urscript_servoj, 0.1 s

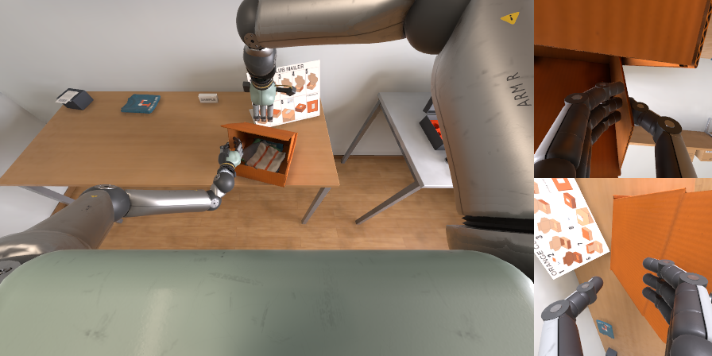R joints 111 3 -113 79 -69 1 -9, 657 9 1191, 40 -4 -92, -91 7 -40, 54, tips 0 -37 145, 23 35 147, 0 35 147, -23 34 147. L joints 44 34 -103 88 60 -42 -35, 658 155 993, 98 -2 -21, 1 100 -2, 0, tips 0 8 144, 23 -7 145, 0 -7 146, -23 -8 145. Torso joints 912. Base. Head 0 60. Camera 123 1 1621, 49 0 -87, 0 -100 0
servoj([1.9420, 0.0500, -1.9739, 1.3865, -1.1984, 0.0223, -0.1514]) # right
rq_move(147) # right
set_thumb([0.000, -0.037, 0.145]) # right
set_index([0.023, 0.035, 0.147]) # right
set_middle([0.000, 0.035, 0.147]) # right
set_ring([-0.023, 0.034, 0.147]) # right
servoj([0.7765, 0.5915, -1.8021, 1.5330, 1.0541, -0.7345, -0.6098]) # left
rq_move(255) # left
set_thumb([0.000, 0.008, 0.144]) # left
set_index([0.023, -0.007, 0.145]) # left
set_middle([0.000, -0.007, 0.146]) # left
set_ring([-0.023, -0.008, 0.145]) # left
set_torso([0.912])
set_base([0.000, 0.000, 0.0000])
set_head([0.0014, 1.0511])

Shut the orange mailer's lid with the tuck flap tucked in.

servoj([1.9390, -0.0173, -1.9576, 1.3241, -1.2381, 0.0483, -0.1062]) # right
rq_move(148) # right
set_ring([-0.023, 0.035, 0.147]) # right
servoj([0.7799, 0.6072, -1.8093, 1.5363, 1.0375, -0.7011, -0.5934]) # left
set_thumb([0.000, -0.014, 0.130]) # left
set_index([0.023, 0.001, 0.142]) # left
set_middle([0.000, 0.002, 0.142]) # left
set_ring([-0.023, 0.004, 0.140]) # left
set_base([0.000, 0.000, -0.0002])
